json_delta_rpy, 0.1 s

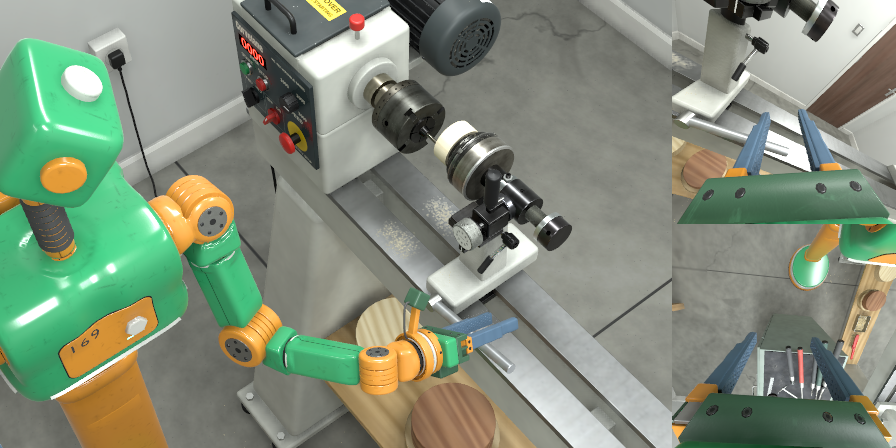R 273 -234 1307, 0 0 -100, 0 100 0, 80. L 343 486 1015, 3 93 -36, 80 19 56, 41. Camera 927 -168 2422, -50 33 -80, 60 80 -4

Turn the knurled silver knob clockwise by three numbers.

{"right": {"position": {"x": -0.1, "y": 0.3, "z": 0.0}}, "left": {"position": {"x": -13.8, "y": -5.7, "z": 16.0}, "rotation": {"roll": 3.1, "pitch": -2.3, "yaw": 0.5}, "grip": 0.94}}
